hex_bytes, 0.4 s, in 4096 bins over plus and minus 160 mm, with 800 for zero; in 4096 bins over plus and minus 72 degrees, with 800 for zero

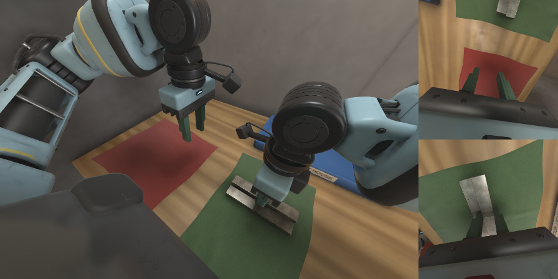R 123 309 145, 1 100 -1, 60 0 80, 25. L -38 223 267, 0 100 1, -59 1 -81, 40. Base. Camera 347, 0 69 73, 100 0 0

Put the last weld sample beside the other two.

8036DE8147FF7FF7E4FFF800800800800800800A3B800800800
